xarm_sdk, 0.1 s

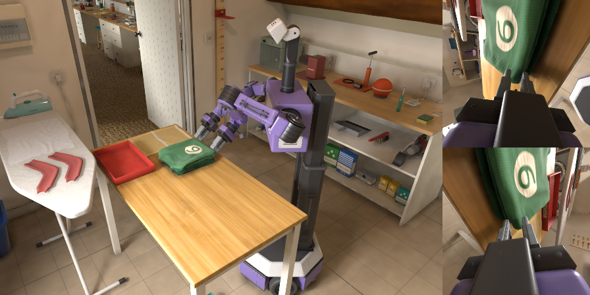R 489 -133 873, 62 47 -63, 50 37 78, 27. L 396 -11 873, 62 47 -63, -50 -37 -78, 24. Base. Camera 365 1509 1763, 0 -86 -50, -100 0 0
right.set_servo_cartesian([488.6, -133.3, 873.4, 128.7, -0.1, 127.0])
right.set_gripper_position(240)
left.set_servo_cartesian([396.4, -10.9, 873.4, -128.8, 0.2, -53.1])
left.set_gripper_position(215)
base.move(0.0, 0.0, 0.0)

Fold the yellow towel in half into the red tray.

right.set_servo_cartesian([474.2, -144.0, 880.9, 131.8, 0.0, 127.0])
left.set_servo_cartesian([382.2, -21.6, 880.9, -131.6, 0.1, -53.1])
